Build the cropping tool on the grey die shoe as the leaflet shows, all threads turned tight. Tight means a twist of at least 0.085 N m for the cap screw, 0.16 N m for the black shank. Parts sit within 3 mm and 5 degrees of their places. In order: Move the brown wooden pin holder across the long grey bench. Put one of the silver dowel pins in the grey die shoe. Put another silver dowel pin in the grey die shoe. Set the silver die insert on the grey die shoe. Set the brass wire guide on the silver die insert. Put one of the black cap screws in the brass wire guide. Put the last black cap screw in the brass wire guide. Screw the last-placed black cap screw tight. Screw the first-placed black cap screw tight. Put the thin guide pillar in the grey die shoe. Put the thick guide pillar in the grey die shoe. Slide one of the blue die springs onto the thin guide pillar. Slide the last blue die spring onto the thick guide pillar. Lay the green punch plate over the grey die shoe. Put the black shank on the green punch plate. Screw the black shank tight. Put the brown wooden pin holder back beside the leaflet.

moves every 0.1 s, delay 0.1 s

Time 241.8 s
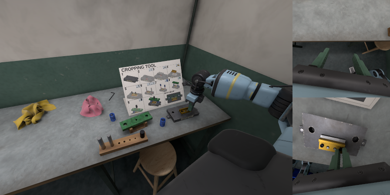C539 R571625372500600500576500565008e616560311 L381603265495589546600500509068e372566165 E468539

R498500499500535500500
R498500499500535500500
R498500500500535500500
R498500500500535500500
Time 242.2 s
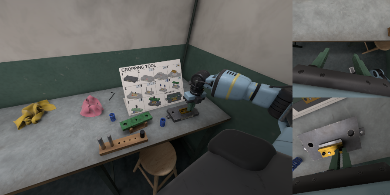C539 R570625371500600499599500511008e616561311 L381603265495589546600500509068e372566165 E468539

R499500500500529500510
R500500500500501500505
R501500500500473500500
R502500500500469500500e501496500
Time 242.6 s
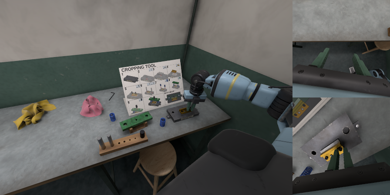C539 R570625371500600499600500499013e616561311 L381603265495589546600500509068e372566165 E468539

R502500500500478500500
R501500501500483500500
R501500501500484500500
R501500500500485500500
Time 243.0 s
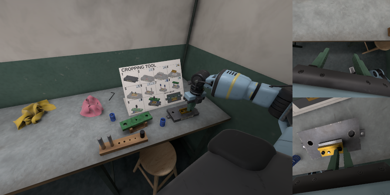C539 R571625372500600499593500536013e616560311 L381603265495589546600500509068e372566165 E468539

R501500500500483500500
R501500501500472500500
R501500501500466500487
R500500500500489500500
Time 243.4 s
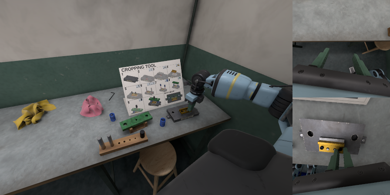C539 R571625372500600500573500568009e616560311 L381603265495589546600500509068e372566165 E468539

R499500500500518500500
R499500499500532500500
R499500499500533500500
R499500499500526500500
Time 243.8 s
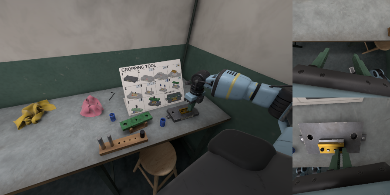C539 R571625372500600499593500538008e616561311 L381603265495589546600500509068e372566165 E468539

R499500500500517500500
R499500500500512500500
R500500500500511500500
R500500500500497500500
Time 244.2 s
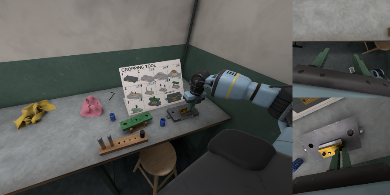C539 R571625371500600499598500519007e616561311 L381603265495589546600500509068e372566165 E468539

hold
hold
hold
hold
R500500500500505500500
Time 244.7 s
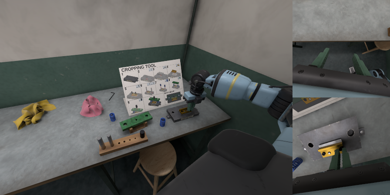C539 R571625371500600499597500523007e616561311 L381603265495589546600500509068e372566165 E468539

R500500500500510500500
R499501500500513500500
R499501500500512500500
R500501500500508500500
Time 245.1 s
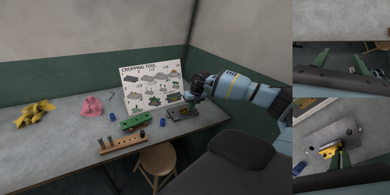C539 R570625372500600499600500509007e616561311 L381603265495589546600500509068e372566165 E468539

hold
hold
R500500500500505500500
R500500500500509500500
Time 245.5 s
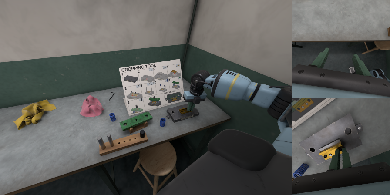C539 R570625371500600499600500502007e616561311 L381603265495589546600500509068e372566165 E468539

R500500500500507500500
hold
hold
R500500500500501500510
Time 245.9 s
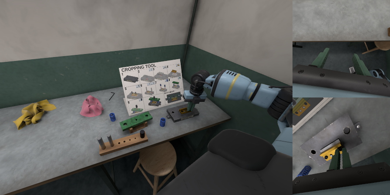C539 R570625371500600499600500497008e616561311 L381603265495589546600500509068e372566165 E468539

R500500500500501500505
hold
hold
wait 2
R498489499501499500500
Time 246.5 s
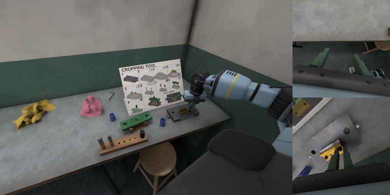C539 R570625371500600499600500496013e616561311 L381603265495589546600500509068e372566165 E468539

R493479497501498500519
R477477489502493501500
R459483481504488503500
R450488477505485504500
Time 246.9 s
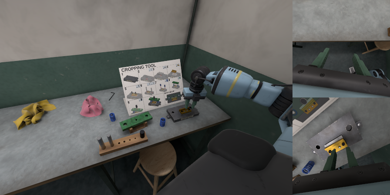C539 R565618369499600501600501501032e616560311 L381602265495589546600500509068e372566165 E468539

R447491475505483504500
R445492474506483503500
R445492474506484504500e480509513
R445492474505484504500
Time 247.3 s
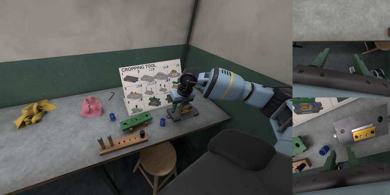C539 R539613358492599510596505528032e609564316 L381603265495589546600500509068e372565165 E468539

R445492474505483504500
R445493474505483504500
R446492474505484504500
R446492474505484504500
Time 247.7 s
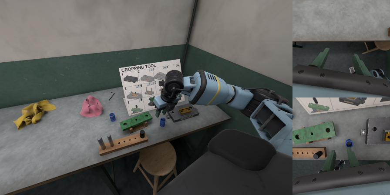C539 R518610349485598514587506549032e599569321 L381603265495589546600500509068e372566165 E468539

R445492474506484504500
R444492473506483504500e455507513
R445492473505483504500
R445492473505484504500
